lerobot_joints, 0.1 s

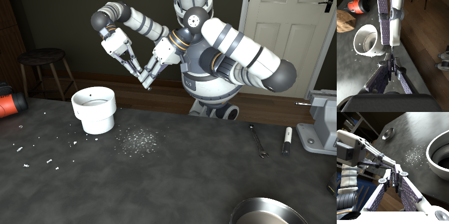R joints 150 13 70 76 -5 -48 162, 430 149 161, -10 86 -49, 77 -24 -59, 8. L joints 154 66 90 113 -67 -79 -23, 419 205 140, 47 -40 -79, -88 -31 -36, 5. Torso joints 370. Camera 738 812 460, -46 -70 -54, -84 55 0
{"right_j1.pos": 149.8, "right_j2.pos": 13.2, "right_j3.pos": 70.1, "right_j4.pos": 75.9, "right_j5.pos": -4.6, "right_j6.pos": -48.5, "right_j7.pos": 162.0, "right_grip.pos": 7, "left_j1.pos": 153.9, "left_j2.pos": 65.9, "left_j3.pos": 90.3, "left_j4.pos": 113.0, "left_j5.pos": -67.0, "left_j6.pos": -79.2, "left_j7.pos": -23.0, "left_grip.pos": 4, "t1.pos": 369.8}

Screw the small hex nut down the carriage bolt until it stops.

{"right_j1.pos": 151.0, "right_j2.pos": 12.6, "right_j3.pos": 68.1, "right_j4.pos": 75.4, "right_j5.pos": -1.7, "right_j6.pos": -48.9, "right_j7.pos": 168.7, "right_grip.pos": 17, "left_j1.pos": 153.9, "left_j2.pos": 65.9, "left_j3.pos": 90.3, "left_j4.pos": 113.0, "left_j5.pos": -66.9, "left_j6.pos": -79.2, "left_j7.pos": -23.0, "left_grip.pos": 0, "t1.pos": 369.8}
